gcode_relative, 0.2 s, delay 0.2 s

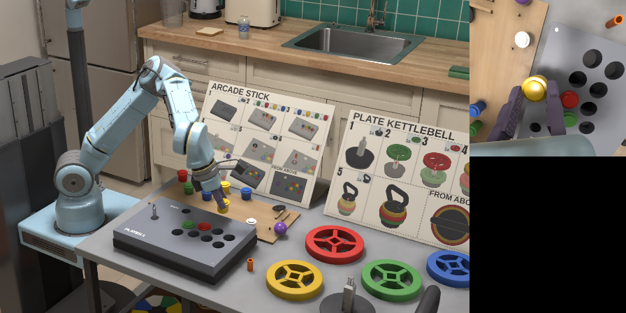R 600 -36 112, 34 19 -92, 49 -87 0, 33. Camera 1314 -1195 912, -45 77 -44, 86 51 1

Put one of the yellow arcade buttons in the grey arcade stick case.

G91 G1 X5.2 Y-26.3 Z-2.6 A0.6 B-1.3 C-10.0 S23.8
